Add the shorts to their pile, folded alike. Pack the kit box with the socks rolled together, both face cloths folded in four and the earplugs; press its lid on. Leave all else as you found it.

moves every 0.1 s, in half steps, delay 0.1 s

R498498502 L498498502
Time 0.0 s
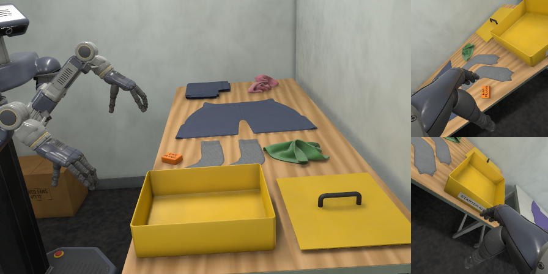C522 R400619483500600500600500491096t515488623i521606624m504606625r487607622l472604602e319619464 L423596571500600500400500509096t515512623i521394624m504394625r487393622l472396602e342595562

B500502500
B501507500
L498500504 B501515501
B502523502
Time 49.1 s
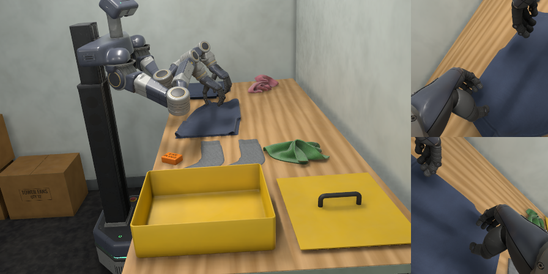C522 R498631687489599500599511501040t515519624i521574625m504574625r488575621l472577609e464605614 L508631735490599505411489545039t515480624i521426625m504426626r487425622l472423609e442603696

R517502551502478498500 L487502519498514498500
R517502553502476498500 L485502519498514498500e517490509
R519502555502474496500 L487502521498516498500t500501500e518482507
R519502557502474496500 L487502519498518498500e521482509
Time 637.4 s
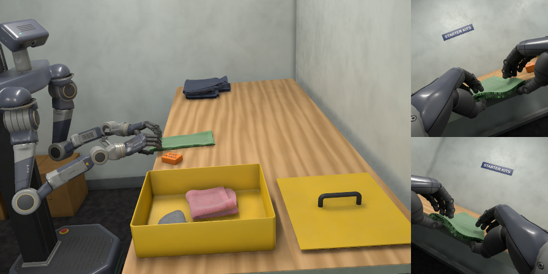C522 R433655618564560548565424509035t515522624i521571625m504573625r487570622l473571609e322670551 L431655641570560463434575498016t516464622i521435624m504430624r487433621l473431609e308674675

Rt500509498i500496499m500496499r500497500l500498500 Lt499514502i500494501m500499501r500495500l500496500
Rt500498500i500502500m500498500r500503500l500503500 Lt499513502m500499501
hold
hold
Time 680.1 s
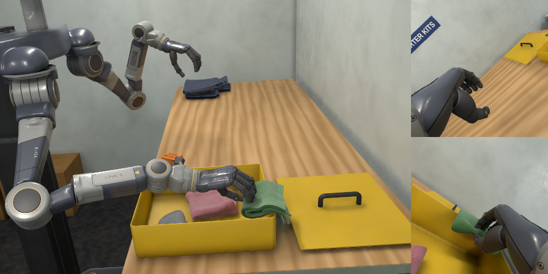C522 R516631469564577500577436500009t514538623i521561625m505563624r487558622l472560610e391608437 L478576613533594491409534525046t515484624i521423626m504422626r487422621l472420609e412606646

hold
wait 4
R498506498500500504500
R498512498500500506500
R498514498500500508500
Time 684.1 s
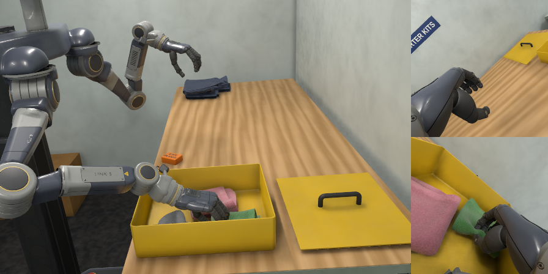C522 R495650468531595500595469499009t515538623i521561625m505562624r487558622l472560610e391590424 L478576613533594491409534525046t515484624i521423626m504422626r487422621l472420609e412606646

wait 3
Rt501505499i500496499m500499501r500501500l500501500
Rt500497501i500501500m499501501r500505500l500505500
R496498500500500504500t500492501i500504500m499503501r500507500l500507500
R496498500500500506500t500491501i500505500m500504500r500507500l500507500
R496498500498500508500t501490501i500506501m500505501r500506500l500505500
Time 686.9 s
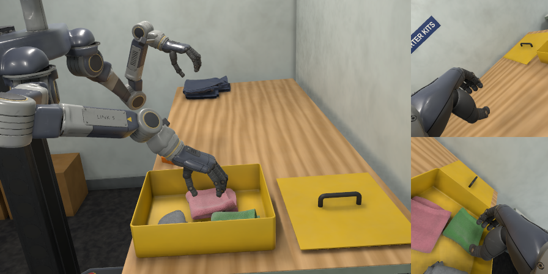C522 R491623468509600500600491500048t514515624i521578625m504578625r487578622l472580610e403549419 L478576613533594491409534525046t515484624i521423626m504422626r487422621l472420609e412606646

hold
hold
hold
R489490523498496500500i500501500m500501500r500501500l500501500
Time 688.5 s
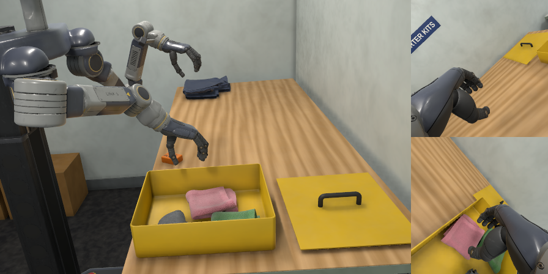C522 R477616505506600502595494532058t515510624i521584625m504584625r487584622l472587609e417545425 L478576613533594491409534525046t515484624i521423626m504422626r487422621l472420609e412605646

R474502576500480500500t500498500i500502500m500502500r500502500l500502500e554510531
R474502576500480500500t500498500e556510539
R474502578500480502500t500498500i500502500m500502500r501502500e556510541
R474504578500480502500t500498500e557512549
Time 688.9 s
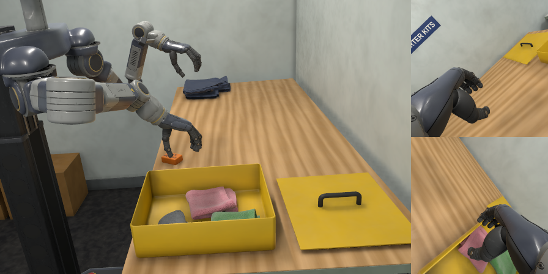C522 R471616522505600502588495546062t515508624i521586625m504586625r487586622l472589609e429547432 L478576613533594491409534525046t515484624i521423626m504422626r487422621l472420609e412605646

R474504578500480500500t500498500i500502500m500502500r500502500l501501500e555512551
R476504578500480500500e553512555
R476506576500480500500t500498500i500502500m500502500r500502500l500502499e550512559
R476506574500480502500e543510558
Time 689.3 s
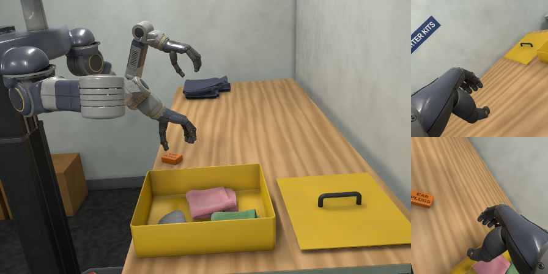C522 R466618539504600502580496559066t515506624i521588625m504588625r487588622l473590609e442549443 L478576613533594491409534525046t515484624i521423626m504422626r487422621l472420609e412605646

R478506571500480502500t500498500e540508560
R478508569500482500500r500501500e536512560
R478510567500484500500e532514564
R480514565500486500500e530514560
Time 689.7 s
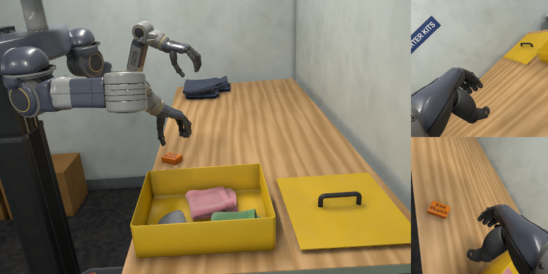C522 R462620555502600502571497570069t515505624i521589625m504589625r488589622l473588610e451551457 L478576613533594491409534525046t515484624i521423626m504422626r487422621l472420609e412605647

R484518563500488500500 Le496498496
R483528559498488502500
R483532557498488502500
R485532555500488500500e513522555
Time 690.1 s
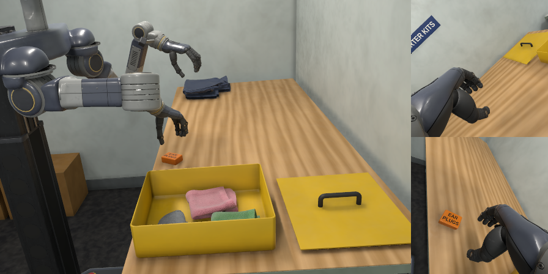C522 R458625569501600501564499577069t515504624i521589625m504589625r488590622l473588610e456555471 L478576614533594491409534525046t515484624i521423626m504422626r487422621l472420609e412606646

R485536553500488500500e509522556
R485536551500490500500e507526550
R485536549500490500500e503528552
R487538545500490500500e501526548
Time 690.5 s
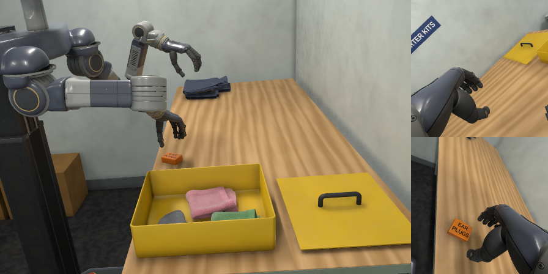C522 R455633581500600500557500582069t515504624i521589625m504589625r488590622l473588610e458560484 L478576614533594491409534525046t515484624i521423626m504422626r487422621l472420609e412605647

R490532541500492500500
R493518522500494500500
hold
R498498498
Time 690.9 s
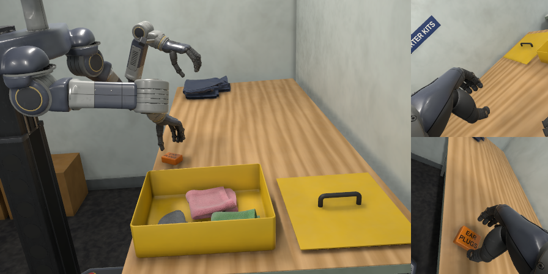C522 R453639589500600500552500585069t515504624i521589625m504589625r488590622l473588610e458565492 L478576614533594491409534525046t515484624i521423626m504422626r487422621l472420609e412605646

hold
hold
hold
R500500496
hold
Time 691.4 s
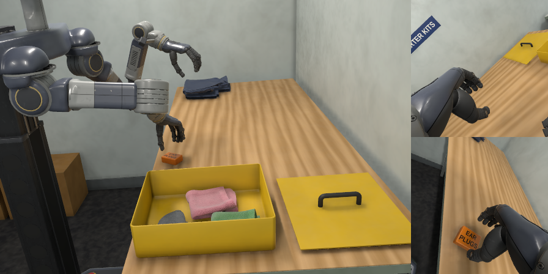C522 R453639589500600500552500585069t515504624i521589625m504589625r488590622l473588610e458565492 L478576614533594491409534525046t515484624i521423626m504422626r487422621l472420609e412605646

hold
hold
R498506496
R498514496500502500500
R498520496
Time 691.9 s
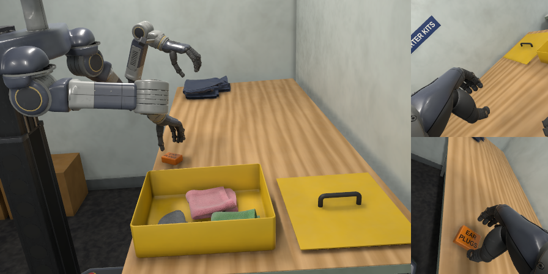C522 R453639588500600500552500585069t515504624i521589625m504589625r488590622l473588610e458565492 L478576614533594491409534525046t515484624i521423626m504422626r487422621l472420609e412605646

R498522494t500501500r500499500
R498524494
R498524496t500502500i500499500l499502499
R496524498t500501500m500499500e498512504
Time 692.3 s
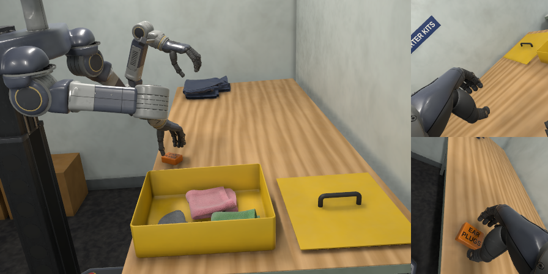C522 R453644587500600500553500585069t515505624i521589625m504589625r488589622l473588610e458569492 L478576614533594491409534525046t515484624i521423626m504422626r487422621l472420609e412605646

R498524498t500502500r500499500e498510504
R498524498500502500500t500501500i500499500m500498500e498512502
R498522498t500501500m501500500r500498500l500502499
R498520498i500498500m500499500l500501500
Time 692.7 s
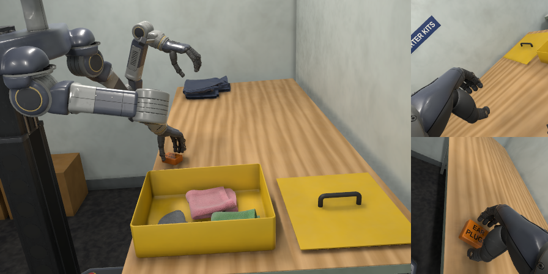C522 R453650587500600500554500584066t515507624i521588625m504588625r488588622l473586610e457572493 L478576614533594491409534525046t515484624i521423626m504422626r487422621l472420609e412605646

R498516498m500499500
R498510498
Rl499502499
Rl499503499
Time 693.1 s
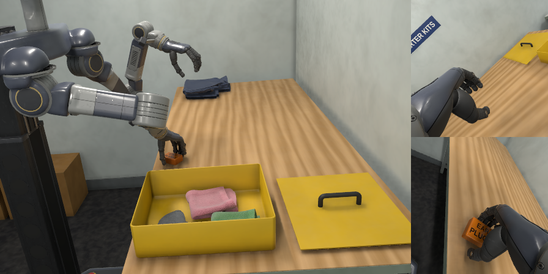C522 R453654587500600500554500584065t515507624i521586625m504587625r488587622l473587610e457575493 L478576614533594491409534525046t515484624i521423626m504422626r487422621l472420609e412605647

Rt500505500i500496500m500496500r500496500l500500499
Rt500506500i500495500m500495500l500500499
Rt500506500i500495500m500495500r500495500l500500499
Rt500505500i500495500m500495500r500495500
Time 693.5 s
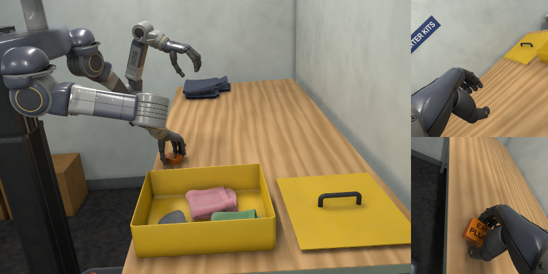C522 R453654587500600500554500584056t515511624i521582625m504583625r488583622l474584611e457575493 L478576614533594491409534525046t515484624i521423626m504422626r487422621l472420609e412605647

Rt500504500i500495500m500495500r500495500
Rt500504500i500495500m500495500r500495500l499503498
Rt500499500i500495500m500495500r500495500l499508498
Rt500501500i500499500m501500500r500494500
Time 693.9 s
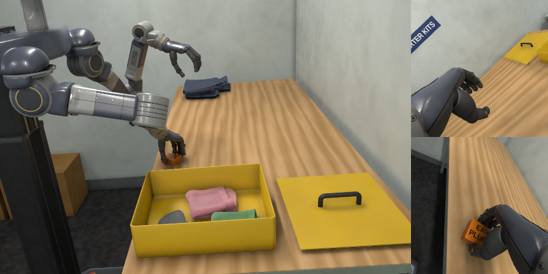C522 R453654587500600500554500584048t515514624i521577625m504577625r488578622l474583611e457575493 L478576614533594491409534525046t515484624i521423626m504422626r487422621l472420609e412605647

Rt500507500i500499500r500496500
Rt500510499m500500499r500499500
Ri500497499m499498499r500498499
Rt500507499i500495499r500497499
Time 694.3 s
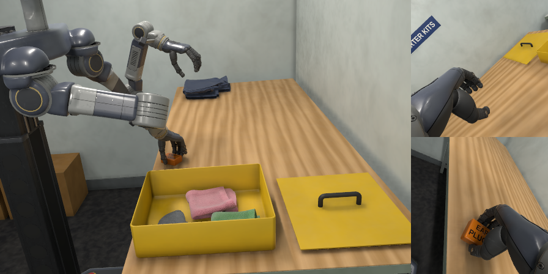C522 R453654587500600500554500584047t516515624i521577626m504577625r488576622l473591609e457575493 L478576614533594491409534525046t515484624i521423626m504422626r487422621l472420609e412605647

Rm500498500
Rr500498499
hold
Rt499508499
hold
R498496498
R498478498
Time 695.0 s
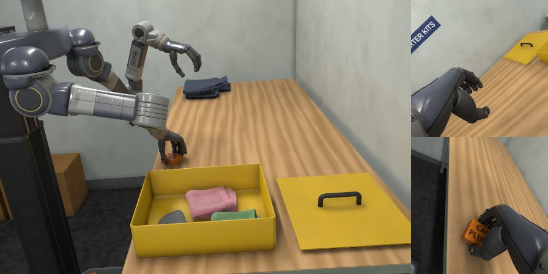C522 R453654587500600500554500584046t515515624i521576625m504577625r487576621l473591609e457575493 L478576614533594491409534525046t515484624i521423626m504422626r487422621l472420609e412605647

R498458498
R498450498e508464494
R498450498e506466498
R498452498e506466494
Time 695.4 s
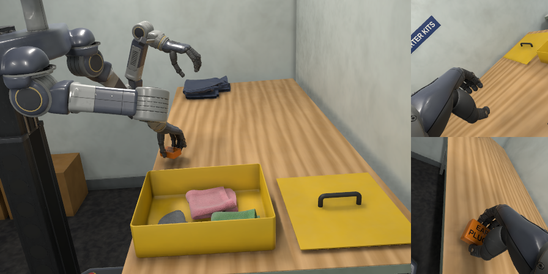C522 R453645587500600500554500584046t515515624i521576625m504577625r487576621l473591609e458570492 L478576614533594491409534525046t515484624i521423626m504422626r487422621l472420609e412605646

R498456498500498500500
R500460492500496500500
R499462484500492500500
R500462470500492500500
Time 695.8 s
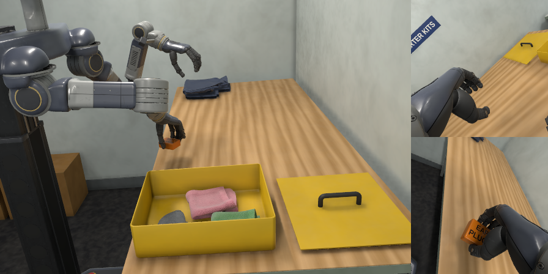C522 R453636586500600500552500585046t515515624i521576625m504577625r487576621l473591609e459564490 L478576614533594491409534525046t515484624i521423626m504422626r487422621l472420609e412605646

R500460460500492500500e499464454
R501462450500492500500e497462444
R503466442500490500500e490462434
R504470436500490500500e484466433
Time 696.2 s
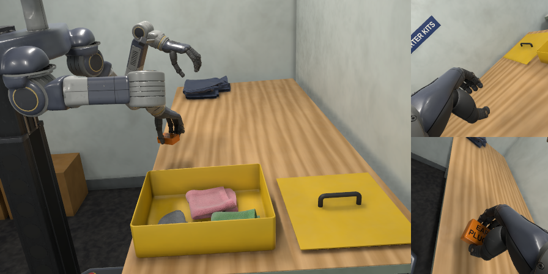C522 R454628577500600500546500589046t515515624i521576625m504577625r487576621l473591609e458557481 L478576614533594491409534525046t515484624i521423626m504422626r487422621l472420609e412605646

R504474432500490500500e480464429
R502476432500490500500
R502482434500490500500
R500490436500490500500
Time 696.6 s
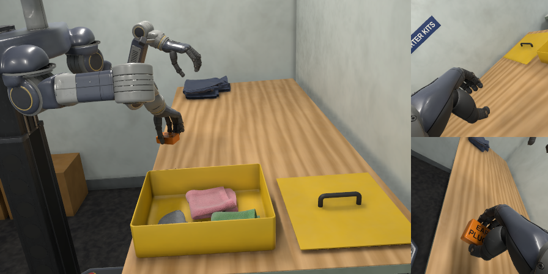C522 R455622563501600500539500592046t515515624i521576625m504577625r487576621l473591609e454549465 L478576614533594491409534525046t515484624i521423626m504422626r487422621l472420609e411605646

R502492440500492500500
R502494440500492502500t498507499r500499500
R502494436500490502500e459480444
R502494434500490500500
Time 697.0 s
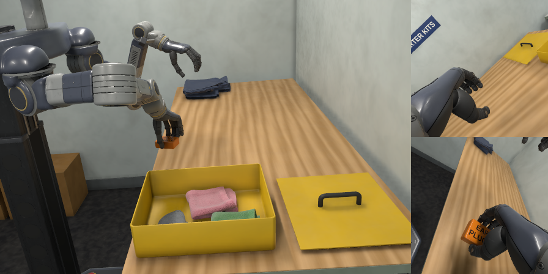C522 R456621549500600501533499595046t515515624i521576625m504577625r487576621l473591609e447545451 L478576613533594491409534525046t515484624i521423626m504422626r487422621l472420609e411605646

R500494436498490498500
R502494436498490500500
R502496434500490500500t501508500i499497500
R500496436500490500500e447520449
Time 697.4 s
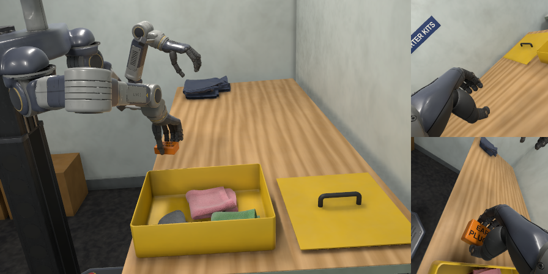C522 R457620535500600500526500597046t514515624i521576625m504577625r487576622l473591609e436544439 L478575613533594491409534525046t515484624i521423626m504422626r487422621l472420609e412605646

R498498438500490500500e450518459
R501500440500490500500
R501500440498490500500
R500504438498492500500
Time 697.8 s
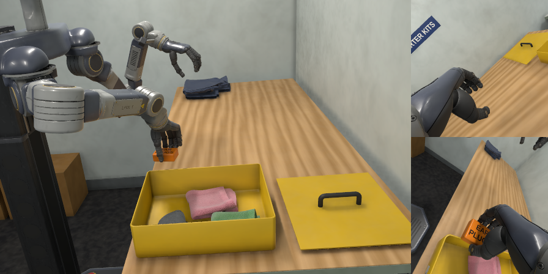C522 R458619521500600501519499598046t515515625i520577625m504577625r487576622l473591609e424549428 L478576613533594491409534525046t515484624i521423626m504422626r487422621l472420609e412606646

R498512434500492500500e446526471
R498520436500490500500e450524475
R499524440500490500500
R497528454498492500500
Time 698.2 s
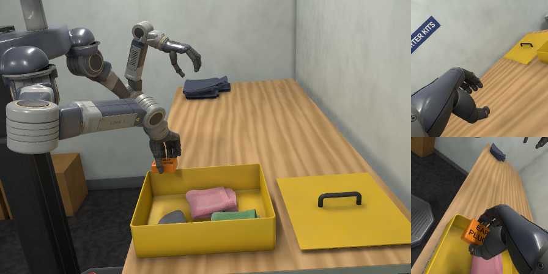C522 R458623507500600501512499599046t515515625i520577625m504577625r487576622l473591609e412555422 L478576613533594491409534525046t515484624i521423626m504422626r487422621l472420609e412605646

R498530468498494500500
R499534484498494500500
R500536496
R498542502e506518502
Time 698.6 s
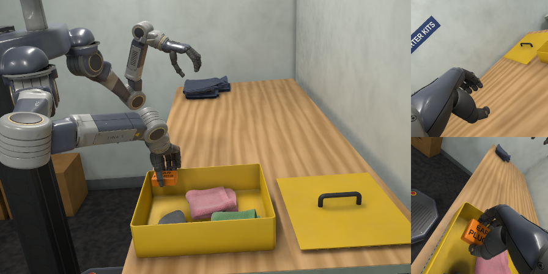C522 R458630501500600500507500600046t515515625i520577625m504577625r487576622l473591609e408561420 L478576613533594491409534525046t515484624i521423626m504422626r487422621l472420609e412605646

R498544502e506522504
R498548500e504526504
R498546500e504528506
R498528500e502514502
